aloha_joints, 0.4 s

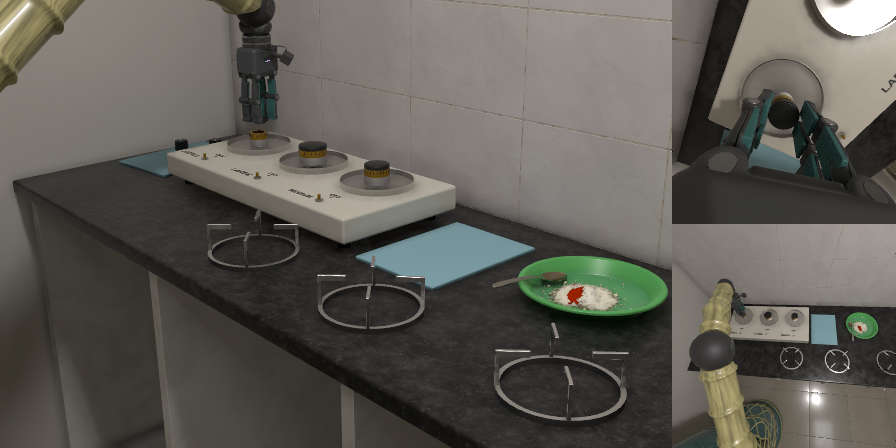R joints 131 1 15 68 -13 -66 100, 920 -104 152, 0 0 -100, -100 -10 0, 37. Torso joints 535. Base. Camera -443 -1576 597, 69 64 -34, 67 -74 -2
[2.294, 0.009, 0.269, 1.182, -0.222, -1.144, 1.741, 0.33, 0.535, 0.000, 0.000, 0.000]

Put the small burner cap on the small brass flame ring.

[2.274, 0.011, 0.280, 1.195, -0.240, -1.115, 1.758, 0.27, 0.536, 0.000, 0.000, 0.000]
